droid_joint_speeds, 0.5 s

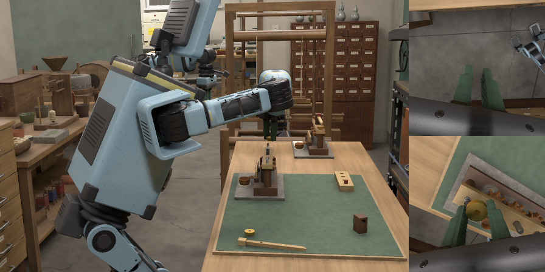R joints 128 11 -96 80 -78 88 -123, 529 -12 183, -1 0 -100, 21 -98 0, 28. L joints 152 67 -108 114 108 -98 0, 428 348 263, 0 0 -100, -73 -69 0, 14. Torso joints 403. Base. Camera -460 -1705 671, 38 89 -24, 92 -40 -3

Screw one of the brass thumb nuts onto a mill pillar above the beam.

[-0.02, -0.09, 0.00, -0.08, -0.02, -0.01, -0.07, 1.00, 0.00, 0.00, 0.00, 0.00, 0.00, 0.00, 0.00, 0.88, 0.000, 0.000, 0.000, 0.000]
